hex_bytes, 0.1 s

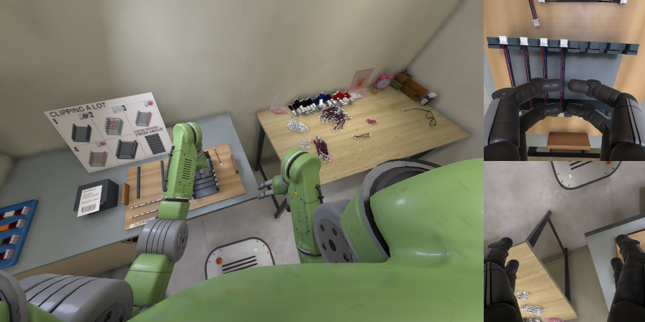R 148 602 229, 0 100 10, -100 0 3, 126, tips 18 -79 144, 18 78 144, -18 78 144, -18 -78 144. L -178 653 350, 0 100 0, -33 0 95, 5, tips 18 11 130, 18 -10 130, -18 -10 130, -18 11 130. Base. Camera 714, 0 85 53, 100 0 0

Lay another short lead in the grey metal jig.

8008008008008008000008008008008008008008008008008008008008D687B7E47F9816801EA1800800800800800800800800800800800800800800800
